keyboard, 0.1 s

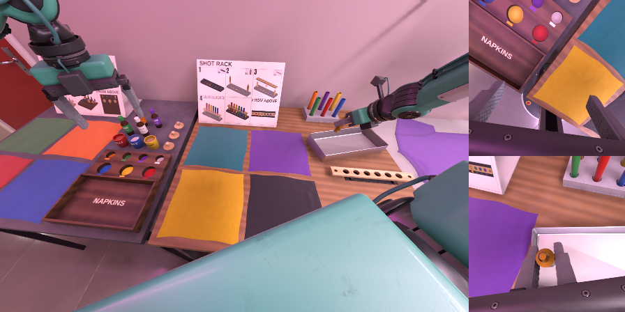R 414 386 487, -22 79 57, 94 1 35, 19. L -290 227 306, 0 100 0, 94 0 35, 110. Base. Camera 1368, 0 77 64, 100 0 0

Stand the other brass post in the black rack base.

R> d11 r1 s18 q3 x19 L> d1
